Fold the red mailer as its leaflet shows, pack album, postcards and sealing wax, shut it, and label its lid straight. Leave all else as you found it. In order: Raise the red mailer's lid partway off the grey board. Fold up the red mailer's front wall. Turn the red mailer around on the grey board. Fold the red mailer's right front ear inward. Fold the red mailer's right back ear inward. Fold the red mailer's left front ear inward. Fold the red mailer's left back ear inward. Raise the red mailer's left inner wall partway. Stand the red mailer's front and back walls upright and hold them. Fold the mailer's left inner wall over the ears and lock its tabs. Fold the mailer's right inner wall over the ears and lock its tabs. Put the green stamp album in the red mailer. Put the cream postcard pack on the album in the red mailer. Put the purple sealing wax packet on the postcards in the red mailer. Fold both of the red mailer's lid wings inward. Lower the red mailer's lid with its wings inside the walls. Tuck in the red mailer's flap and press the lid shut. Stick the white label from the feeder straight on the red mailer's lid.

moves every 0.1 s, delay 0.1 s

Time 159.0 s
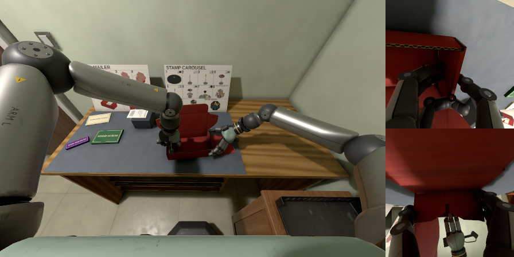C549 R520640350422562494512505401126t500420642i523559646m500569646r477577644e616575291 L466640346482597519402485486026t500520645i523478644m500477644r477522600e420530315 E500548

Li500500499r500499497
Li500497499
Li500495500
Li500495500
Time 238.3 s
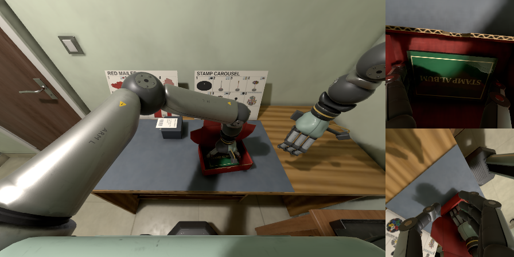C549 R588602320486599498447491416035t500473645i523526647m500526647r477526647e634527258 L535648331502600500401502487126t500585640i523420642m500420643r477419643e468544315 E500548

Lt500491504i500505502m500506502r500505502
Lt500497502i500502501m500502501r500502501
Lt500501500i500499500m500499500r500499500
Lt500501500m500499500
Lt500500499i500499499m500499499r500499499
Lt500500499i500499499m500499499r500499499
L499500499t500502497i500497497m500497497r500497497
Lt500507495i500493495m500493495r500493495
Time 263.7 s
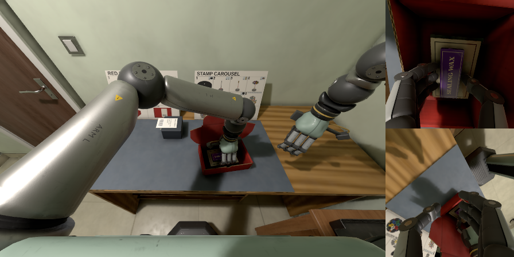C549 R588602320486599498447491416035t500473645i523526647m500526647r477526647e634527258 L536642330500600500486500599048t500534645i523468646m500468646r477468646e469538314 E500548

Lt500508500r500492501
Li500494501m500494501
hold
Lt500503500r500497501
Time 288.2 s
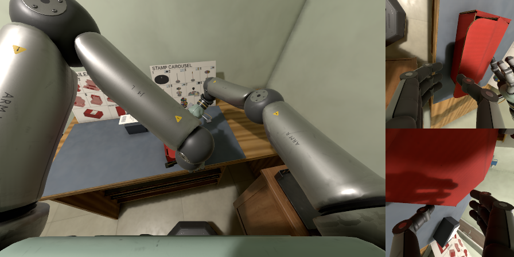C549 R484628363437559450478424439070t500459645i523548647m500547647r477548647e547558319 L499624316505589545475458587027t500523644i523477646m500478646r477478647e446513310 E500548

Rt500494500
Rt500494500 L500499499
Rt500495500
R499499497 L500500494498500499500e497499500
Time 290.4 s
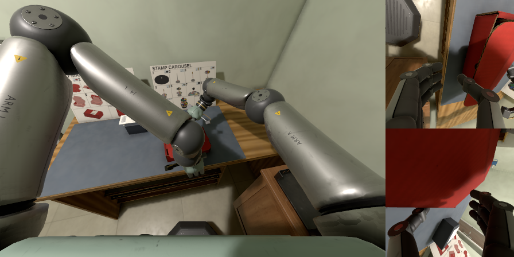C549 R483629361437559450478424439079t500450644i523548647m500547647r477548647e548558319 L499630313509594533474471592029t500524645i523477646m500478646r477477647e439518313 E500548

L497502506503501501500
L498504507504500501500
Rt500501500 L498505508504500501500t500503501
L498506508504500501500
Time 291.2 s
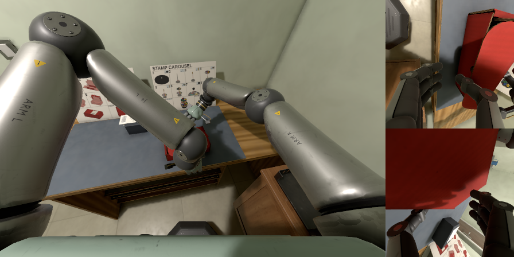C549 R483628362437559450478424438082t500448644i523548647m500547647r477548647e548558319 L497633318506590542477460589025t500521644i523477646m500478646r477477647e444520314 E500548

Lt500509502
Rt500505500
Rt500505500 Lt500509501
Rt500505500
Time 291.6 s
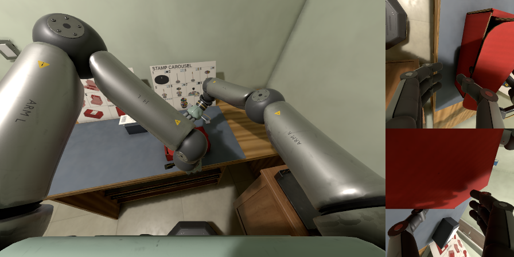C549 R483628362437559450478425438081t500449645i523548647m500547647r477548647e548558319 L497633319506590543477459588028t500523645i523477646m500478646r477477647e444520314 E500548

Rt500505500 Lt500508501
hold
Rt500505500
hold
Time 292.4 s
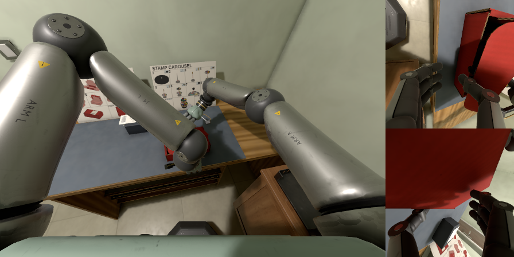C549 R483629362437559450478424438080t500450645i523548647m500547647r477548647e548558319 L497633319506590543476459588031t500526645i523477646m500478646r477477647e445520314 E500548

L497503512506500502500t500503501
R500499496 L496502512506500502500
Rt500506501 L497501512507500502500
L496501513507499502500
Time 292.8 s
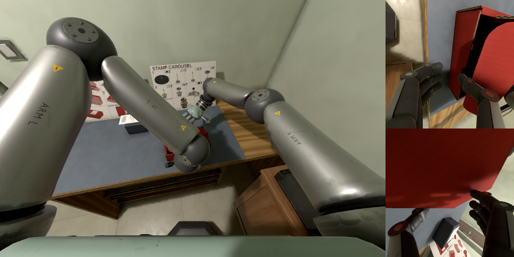C549 R483628362436559450478424439079t500450645i523548647m500547647r477548647e548558319 L496635324504586552478450584029t500524645i523477646m500478646r477477647e449522313 E500548

Rt500505500i500499500 L496500513506500501500t500505501
Rt500503500 L497499511504500501500t500506501e502500499
Rt500501500i500497500
L499498502501500500500
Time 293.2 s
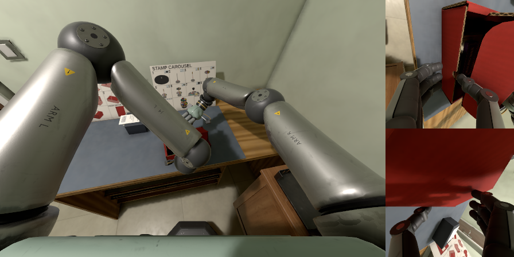C549 R483628362436559450477424440076t500454645i523551646m500547647r477548647e548558319 L494636329502581558479443580028t500523645i523477646m500478646r477477647e452522313 E500548

Rt500500499i500496501
Rt500499500i500495501 Lt500507500
hold
R499502496503500500500t500499500i500495501 L500498500
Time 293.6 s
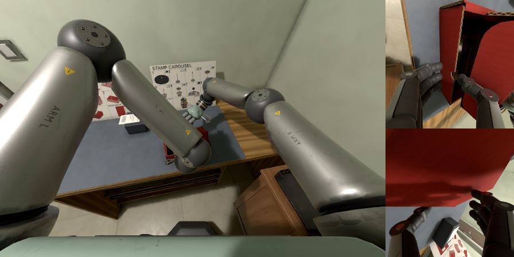C549 R483628362436558450478423440077t500453645i523550646m500547647r477548647e548558319 L494635329502581559479443579028t500524645i523477646m500478646r477477647e452522313 E500548

R499504494506500499500t500499500i500494501 L500498498501499500500
R499505493508500498500t500498500 L501498497t500506501
R499504492508500497500 L501499497500499500500
R499504493508500497500i500494500 L501499497t500505502
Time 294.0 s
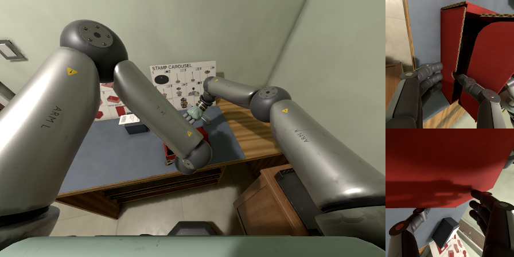C549 R483629361437562454477428435078t500452645i523549647m500547647r477548647e552556319 L494635328501581559478442579030t500526644i523477646m500478646r477477647e454522313 E500548

R499504493509500497500 L501498498
R500504493509500497500t500499500 L500498497t500504502
R500504493508500498500 L500498497501499500500
R500504494506500498500 L500498498
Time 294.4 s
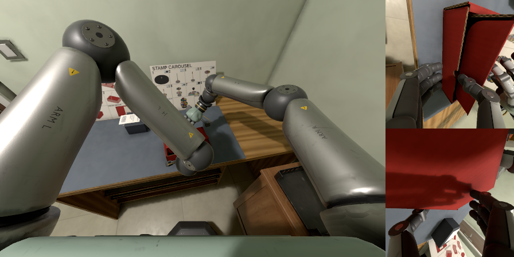C549 R483630359439570462474437426080t500450645i523547647m500547647r477548647e562555319 L495635327501581559478443579030t500525645i523477646m500478646r477477647e455522313 E500548

Lt500505501
R499503496502501499500
Rt500501500i500497501
Ri500498501
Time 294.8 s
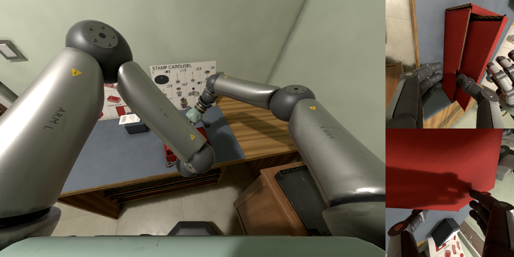C549 R483630359440572466474442423081t500449645i523546646m500547647r477548647e566555319 L495635327501581559477443579028t500524645i523477646m500478646r477477647e456522313 E500548

Rt500502500
R499504496501500499500i500499501 L500499499t500507502
R499504496503500498500 L501498497
R499505496505500497500t500503500 L501498496500500500500
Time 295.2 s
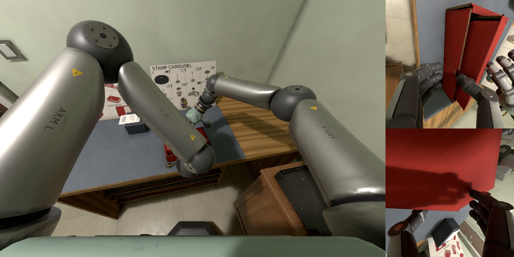C549 R483630359441573466473442423080t500449645i523547647m500547647r477548647e566555319 L495635326501581559477443579028t500524645i523477646m500478646r477477647e456522313 E500548

R499505495505500497500 L501498495t500507501
R498506495506500497500 L501497494t500507501
R498508495508499496500i500499500 L501497493
R498509495510499495500e505505500 L502496492
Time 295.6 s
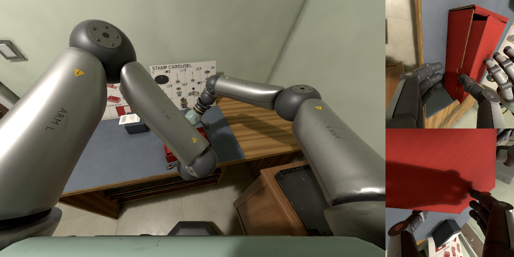C549 R482632358444578472472450418079t500450645i523548647m500547647r477548647e568555319 L496634324500581559477443579033t500528646i523477646m500478646r477477647e458522312 E500548

R498509495510500495500e507505499 L502496491t500501500e508493495
R498507496508500497500 L501497493t500496499e508492494
L500498495t500495499
L500499498t500495499
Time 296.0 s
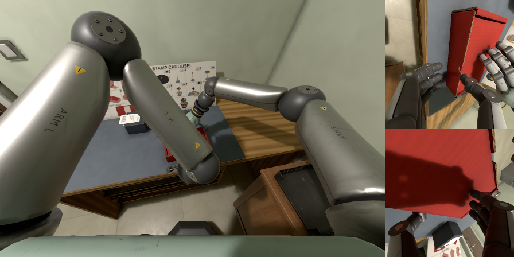C549 R482634358448583481471461413079t500451645i523549646m500547647r477548647e571555318 L496633322501581559477442578033t500529646i523477646m500478646r477477647e462519310 E500548

hold
hold
Ri500497501
hold
R499497498t500499500i500495501m500497500r500497500 L498488496500500499500
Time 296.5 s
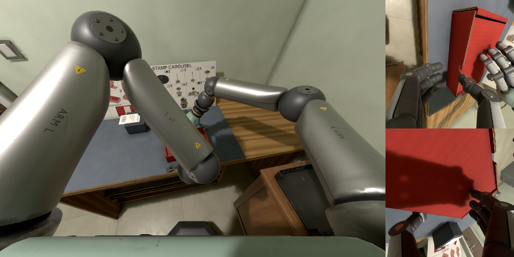C549 R482634358448583480470461413078t500451645i523549646m500547647r477548647e571555318 L497633321501581559477443579030t500525645i523477646m500478646r477477647e462519310 E500548

R499484499i500492501m500493500r500494500 L495469492498501498500e480471490
R499473500i500490500m500490500r500490500 L488462492496502496500e456463490
R499472500i500489500m500489500r500489500 L478467495493503493500e425474496
R499477501i500488500m500488500r500488500 L471475499491503491500e404489497
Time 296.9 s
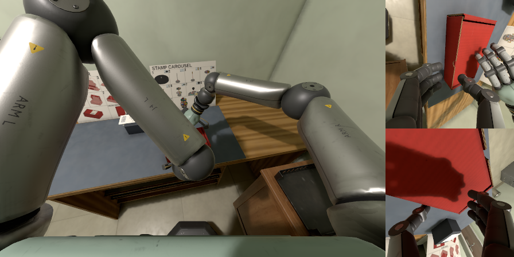C549 R482628357448583481470462413073t500451645i523542647m500542647r477543647e572552318 L494623319504582557476446581030t500525645i523477646m500478646r477477647e452508306 E500548

R500483502501500499500i500488500m500488500r500488500 L474482502493503491500e414498493
R503490501501499499500i500488500m500488500r500488500 L483489502496503494500
R507493499501498500500i500488500m500488500r500488500 L490493501497503497500
R510494498501498500500t500502500i500493500m500497500r500492500 L493494500498502498500e465513496
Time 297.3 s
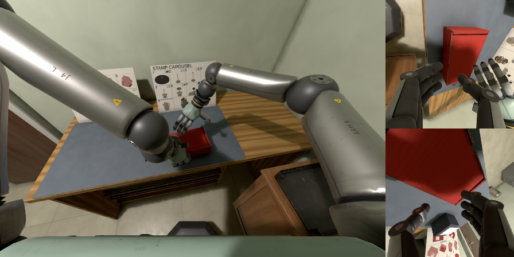C549 R483621358449584482470463412060t500450645i523529647m500528647r477529647e574548318 L485615320517586548474457587030t500525645i523477646m500477646r477477647e420506304 E500548

R509494498502498500500t500516499i500495498m500495498r500495498 L494494499498502498500e463523500
R507494499502498499500t500503500i500498500m500498500r500498500 L496494498498503497500e458550508
R506494499501498499500t500504500i500496500m500495500r500496500 L490494501498502497500e453575510
R506495499501498500500t500502500 L485495504498501498500e459572504
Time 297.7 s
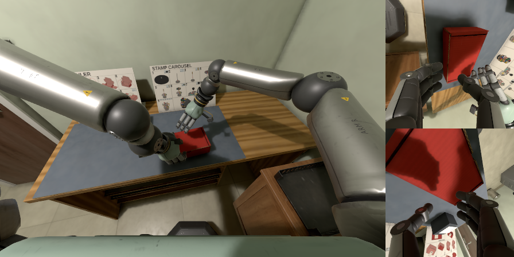C549 R486618359450585483473466410046t500458645i523521646m500521646r477521646e575545317 L482612320522587544477461589030t500525645i523477646m500477646r477477647e402517305 E500548

R506495499502498500500t500507500i500498500 L486495503498501498500e470555496
R515492499503496499500t500510500r500499500 L481496506501505499500e462546483
R529487498505493498500t500512500 L466498514505512500500e443530457
R538484498508490498500t500512500 L454499521507516500500e434518436
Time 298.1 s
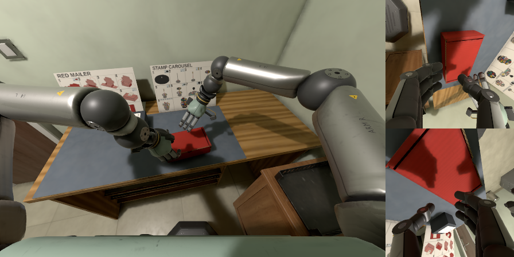C549 R490616358452586483476468408039t500462645i523518647m500518647r477518647e578543316 L475610322526587541480464591030t500525645i523477646m500477646r477477647e386543302 E500548

R540484497509489497500t500512500 L450499525508519500500e441517428
R541484498509488497500t500512500 L448500527509520500500e454520429
R538486498510485499500t500510497i500494498m500495498r500494498 L446500529510521500500
R535488497512480501500t500501500i500499500m500501500r500501500 L444500531510522500500
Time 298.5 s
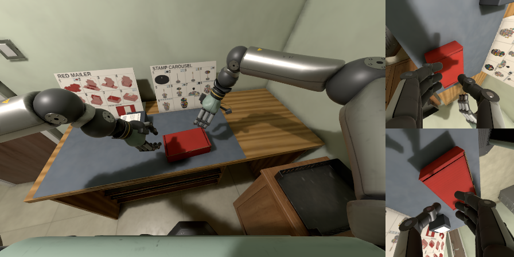C549 R508609358458590487491482402025t500475645i523518647m500518647r477518647e589535311 L454610334538583542504454589030t500525645i523477646m500477646r477477647e361551273 E500548

R531490496514475503500t500501500i500501500m500501500r500501500 L443500531510522500500
R528491495516472504500t500503500i500500501m500499500r500500501 L443500531510522500500
R525491495517471504500t500513496i500494498m500494498r500494498 L443500531510522501500
R524492495517471505500t500501500i500501500m500501500r500501500 L444500531510522501500
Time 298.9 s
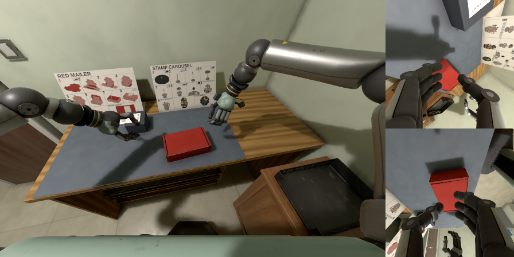C549 R521605357458590492526504404021t500479644i523517646m500517646r477517646e600530304 L429610348551577538531442575030t500525645i523477646m500477646r477477647e354554255 E500548

R523493495516472505500t500499501m500503501 L446501530509521500500
R522494495515474504500 L449501528509519500500
R518494495514476504500m500502501e514493486 L456500525508517501500e514492537
R517494495513478504500 L460500523507516501500e519484544
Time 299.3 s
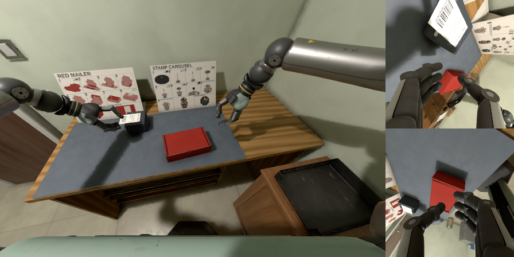C549 R531602356455589496562528426018t500482644i523517646m500517646r477517646e610528297 L405611361563572531551433554030t500525645i523477646m500477646r477477647e356554262 E500548

R516494496511481503500 L464499521507514501500e524480547
R515496496510482503500 L467500519506512501500e531479550
R513496497510484503500 L470500518506511501500e538483553
R513496497509485502500 L470499518506510501500e543493552
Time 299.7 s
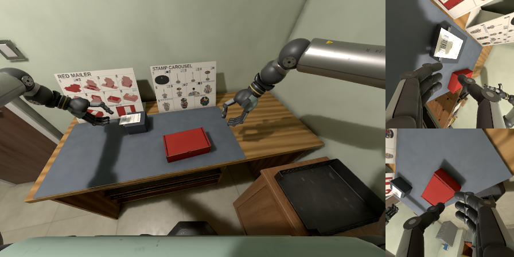C549 R537600354451587498578543455019t500481645i523518646m500518647r477518646e615526291 L389613370569569522561429535030t500525645i523477646m500477646r477477647e366547282 E500548

R513495497508485502500 L471498517506510501500e540509544
R509497497506489502500 L479503514505510501500e532526532
R503498497503495501500 L493513512503508501500e525537522
L508523509502505500500e512529510
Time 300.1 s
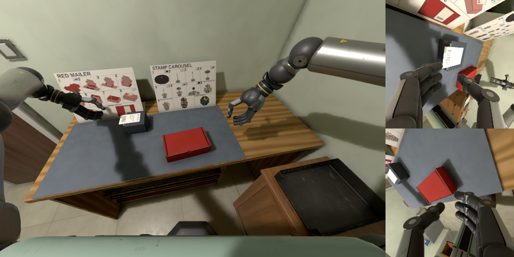C549 R542598353449586498584550478019t500481645i523518646m500518647r477518646e618525287 L376612379571568517566427518030t500525645i523477646m500477646r477477647e382549300 E500548

L522528506e503513502
L522521503
L512508500
hold
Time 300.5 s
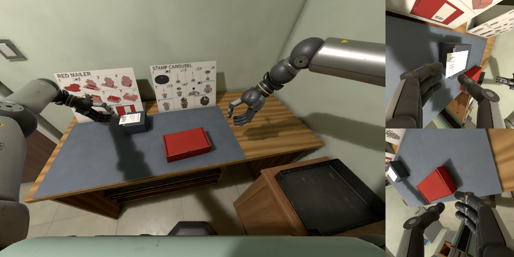C549 R542598353449586498584550479019t500481645i523518646m500518647r477518646e618525287 L383623382572568514566427513030t500525645i523477646m500477646r477477647e385556302 E500548

hold
hold
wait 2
R501500500 L502498497
hold
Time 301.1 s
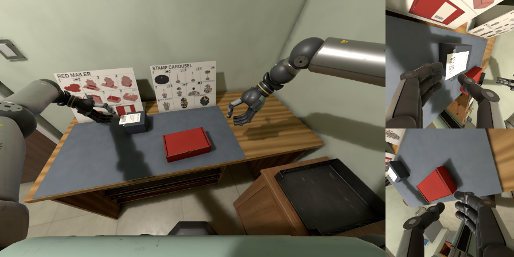C549 R542598353449586498584550479019t500481645i523518646m500518647r477518646e618525287 L383623383572568515567427514030t500525645i523477646m500477646r477477647e385556302 E500548

L502498497
hold
hold
L510508500
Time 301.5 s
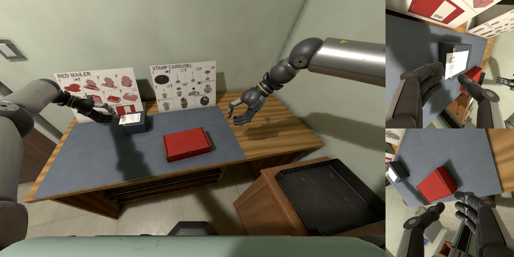C549 R542598353449586498584550479019t500481645i523518646m500518647r477518646e618525287 L384623382572568515567427514030t500525645i523477646m500477646r477477647e384555301 E500548

L519517503500501500500
L520517503
L516513502
L514510501
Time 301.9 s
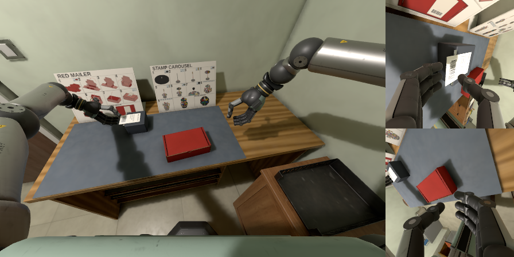C549 R542598353449586498584550479019t500481645i523518646m500518647r477518646e618525287 L389629384572568514567427513030t500525645i523477646m500477646r477477647e386557302 E500548

L512509499
L507504499
R500499499
hold
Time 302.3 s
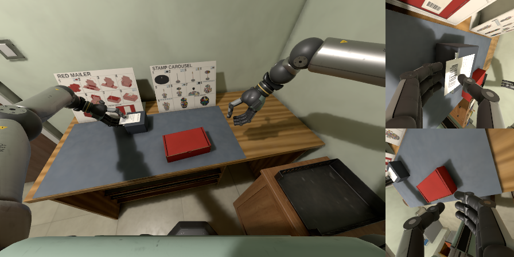C549 R542598353449586498584550479019t500481645i523518646m500518647r477518646e618525287 L394633384572568514567427513030t500525645i523477646m500477646r477477647e386559302 E500548

L501499498
Lt500498500i500501500m500501500r500502500
Lt500495500i500505500m500505500r500505500
Lt500495500r500505500
Lt500495500i500505500m500505500r500505500
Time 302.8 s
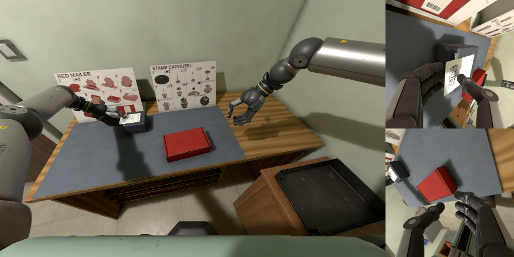C549 R542598353449586498584550479019t500481645i523518646m500518647r477518646e618525287 L394633385572568514567427513025t500523645i523479646m500480646r477480647e386559303 E500548

Lt500495500i500505500m500505500r500506500
Lt500495500i500505500m500505500r500505500
Lt500495500i500505500m500505500r500506500
Lt500495500i500505500m500505500r500506500
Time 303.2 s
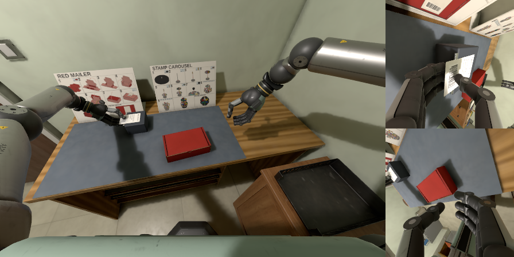C549 R542598353449586498584550479019t500481645i523518646m500518647r477518646e618525287 L394633385572568514567427513014t500517645i523485647m500485647r477486647e386559303 E500548

Lt500495500i500505500m500505500r500506500
Lt500495500i500505500m500505500r500506500
Lt500500499i500505500m500505500r500506500
Lt500501500i500505500m500505500
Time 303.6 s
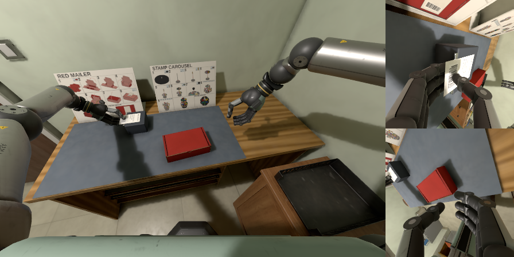C549 R542598353449586498584550479019t500481645i523518646m500518647r477518646e618525287 L394633385572568514567427513005t500513645i523491647m500491647r477493647e386559303 E500548

Lt500498499i500500499m500501500r500501499
Lt500494498i500500499m500501499r500501498
Lt500491497i500501499m500502498r500502498
hold
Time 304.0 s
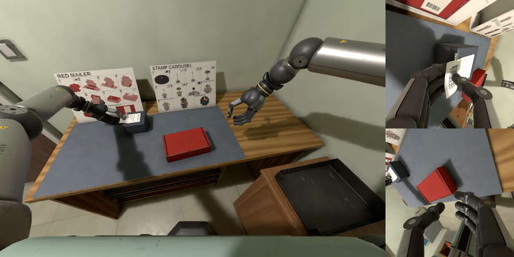C549 R542598353449586498584550479019t500481645i523518646m500518647r477518646e618525287 L394633385572568514567427513002t500513645i523493646m500493647r477496646e386559303 E500548

Lt500495498i500501500m500502499r500501500
hold
hold
R498502501500499501500 L501488498t500496499
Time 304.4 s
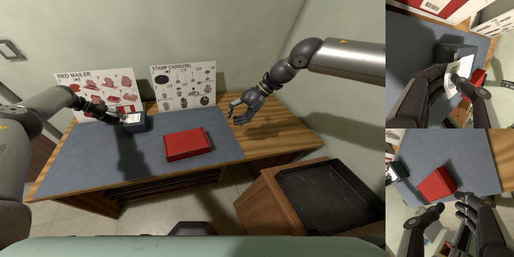C549 R542598353449586498584550479019t500481645i523518646m500518647r477518646e617525287 L394633385572568514567426513001t500511644i523494646m500492647r477497645e386559303 E500548

R496504502500498501500 L503475498
R496505503500497501500 L504469498i500501500m500503499r500501500
R496505503500497502500 L503468498t500496499
R496505503500497502500 L502465498t500495498i500502499m500504498r500502499e504483502
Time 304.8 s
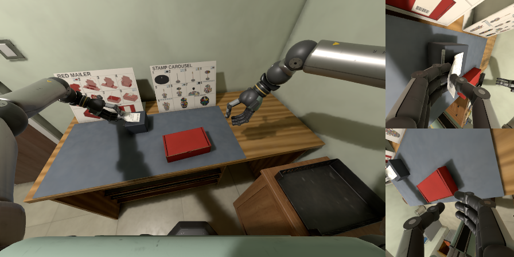C549 R540600355447585496584551482019t500481645i523518646m500518647r477518646e616526289 L395623385572568514567427513000t500509644i523494646m500493646r477497646e383552301 E500548

R496505503501497502500 L502462498t500494498i500502499r500502499e504481501
R496505503501498502500 L507464496500497500500i500502499m500505498r500502499
R497505503500498501500 L512469492500494500500
R497503502500498501500 L519483487499490500500t500496498
